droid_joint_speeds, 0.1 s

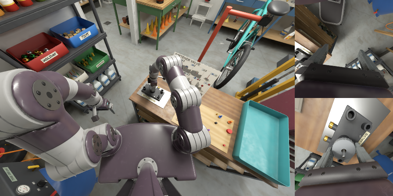R joints -15 56 15 72 1 37 -82, 531 -65 110, 0 1 -100, -100 -10 0, 69. L joints 19 -19 31 137 0 30 -19, 236 248 280, 0 0 -100, 0 100 0, 94. Torso joints 849. Base. Camera 7 -1 857, 48 -1 -88, -3 -100 0

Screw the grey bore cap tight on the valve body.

[-0.01, 0.00, 0.02, -0.01, -0.05, 0.00, 2.21, 0.38, 0.00, 0.00, 0.00, 0.00, 0.00, 0.00, 0.00, 0.00, 0.000, 0.000, 0.000, 0.00]
